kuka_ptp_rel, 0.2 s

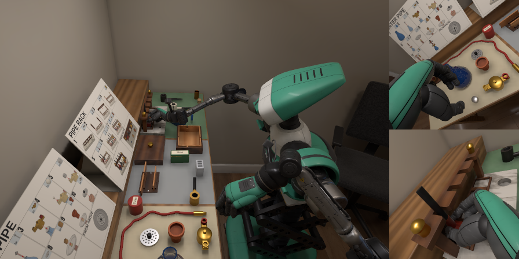R joints 87 62 -81 101 11 -70 164, 708 -366 71, 89 13 -44, 12 -99 -4, 4, tips 15 32 124, 16 58 125, 7 45 63, -10 43 56, -22 42 51. L joints 109 102 -46 128 102 -95 30, 374 360 262, 0 0 -100, -100 -1 0, 31, tips 15 -24 124, 23 -70 125, 6 -70 125, -10 -41 66, -21 -39 59. Torso joints 133. Base. Camera 533 805 867, -6 -80 -59, -100 4 5

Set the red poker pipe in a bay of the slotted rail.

R: PTP_REL {A1 -0.07, A2 0.05, A3 0.00, A4 0.16, A5 -0.07, A6 -0.09, A7 0.09}
R: GRIP(0.0)
R: SET_thumb({thumb_x -1.1, thumb_y -9.3, thumb_z 3.3})
R: SET_index({index_x -1.3, index_y 8.2, index_z 4.3})
